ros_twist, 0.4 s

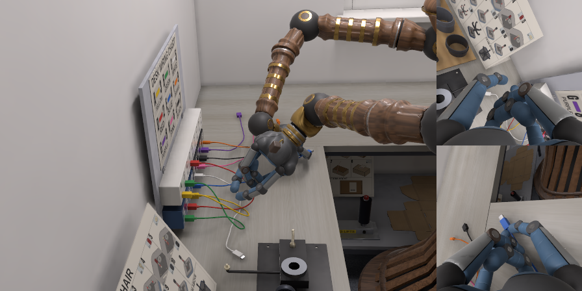R 521 -142 33, -48 -55 -69, 45 52 -73, 0, tips 0 27 137, 10 1 176, 0 -26 93, -11 1 176. L 672 412 244, 67 38 -63, 55 31 77, 0, tips 0 -27 137, 17 0 179, 0 26 93, -17 0 179. Base. Camera 508 1443 962, 17 -85 -49, -98 -17 -6

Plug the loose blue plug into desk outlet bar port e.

right_twist: {linear: {x: 0.035, y: 0.065, z: 0.074}, angular: {x: -0.04, y: 0.02, z: 0.60}}
right_gripper: {position: 0.000}
right_thumb: {thumb_x: 0.000, thumb_y: 0.000, thumb_z: 0.000}
right_index: {index_x: -0.004, index_y: 0.006, index_z: -0.003}
right_middle: {middle_x: 0.000, middle_y: 0.000, middle_z: 0.000}
right_ring: {ring_x: 0.000, ring_y: 0.000, ring_z: 0.000}
left_twist: {linear: {x: 0.000, y: 0.001, z: 0.000}, angular: {x: 0.00, y: 0.00, z: 0.00}}
left_gripper: {position: 0.000}
left_thumb: {thumb_x: 0.000, thumb_y: 0.000, thumb_z: 0.000}
left_index: {index_x: 0.000, index_y: 0.000, index_z: 0.000}
left_middle: {middle_x: 0.000, middle_y: 0.000, middle_z: 0.000}
left_ring: {ring_x: 0.000, ring_y: 0.000, ring_z: 0.000}
cmd_vel: {linear: {x: 0.000, y: 0.000}, angular: {z: 0.000}}
